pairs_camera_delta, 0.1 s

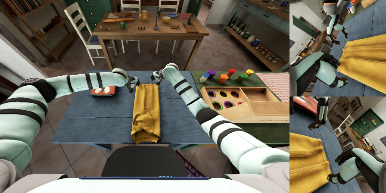R 77 -111 715, -1 51 86, -54 -73 42, 39, tips 13 14 104, 18 65 105, 3 65 105. L -64 -62 665, -1 52 85, -58 70 -43, 39, tips 13 -14 104, 17 -65 105, 4 -65 105. Base. Head 0 50. Camera 1394, 1 -56 -83

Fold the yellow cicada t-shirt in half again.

R: position x=+4 y=+5 z=+2 rotation rx=-0.1 ry=+2.5 rz=+4.4 grip=+1 thumb thumb_x=+0 thumb_y=+0 thumb_z=+0 index index_x=+0 index_y=+0 index_z=+0 middle middle_x=+0 middle_y=+0 middle_z=+0 | L: position x=+11 y=-26 z=+27 rotation rx=+1.0 ry=-3.3 rz=-5.6 grip=+1 thumb thumb_x=+0 thumb_y=+0 thumb_z=+0 index index_x=+0 index_y=+0 index_z=+0 middle middle_x=+0 middle_y=+0 middle_z=+0 | base forward=+0 left=+0 turn_left=+0.0 | head pan=-0.1 tilt=+0.0
